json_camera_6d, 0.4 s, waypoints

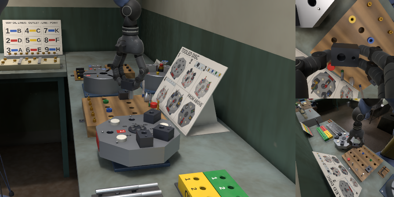R -69 -68 1281, -3 94 34, -83 -22 52, 47, tips 0 -35 176, 15 35 178, -15 35 178. Camera 1356, 3 -94 -33
{"arm": {"position": [-0.069, -0.068, 1.281], "rotation": [-0.561, 0.266, -0.784, -0.827, -0.216, 0.519], "gripper": 0.047, "thumb": [0.000, -0.035, 0.176], "index": [0.015, 0.035, 0.178], "middle": [-0.015, 0.035, 0.178]}}

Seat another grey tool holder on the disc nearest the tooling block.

{"arm": {"position": [-0.058, -0.031, 1.186], "rotation": [-0.905, 0.113, -0.411, -0.425, -0.312, 0.850], "gripper": 0.032, "thumb": [0.000, 0.001, 0.161], "index": [0.015, 0.005, 0.168], "middle": [-0.015, 0.006, 0.168]}}
